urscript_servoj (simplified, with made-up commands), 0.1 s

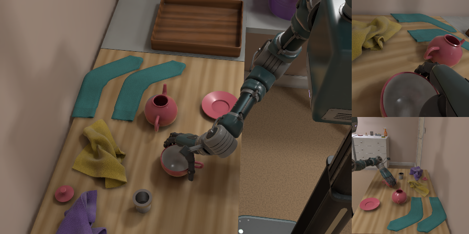R joints 12 23 -68 99 -20 -88 127, 396 -37 48, 23 18 -95, 61 -79 0, 96, tips 15 -26 115, 21 119 116, 4 120 116, -13 122 112, -28 118 91. Torso joints 901. Base. Camera 314 675 1135, 8 -63 -77, -99 -13 0
servoj([0.2170, 0.4021, -1.1801, 1.7249, -0.3444, -1.5379, 2.2121])
rq_move(0)
set_thumb([0.015, -0.026, 0.115])
set_index([0.021, 0.119, 0.116])
set_middle([0.004, 0.120, 0.116])
set_ring([-0.013, 0.122, 0.112])
set_little([-0.028, 0.118, 0.091])
set_torso([0.901])
set_base([0.000, 0.000, 0.0000])

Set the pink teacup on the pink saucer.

servoj([0.2142, 0.3980, -1.1800, 1.7084, -0.3488, -1.5243, 2.2184])
set_thumb([0.015, -0.027, 0.114])
set_index([0.021, 0.121, 0.115])
set_middle([0.004, 0.121, 0.116])
set_ring([-0.013, 0.121, 0.112])
set_little([-0.029, 0.118, 0.092])
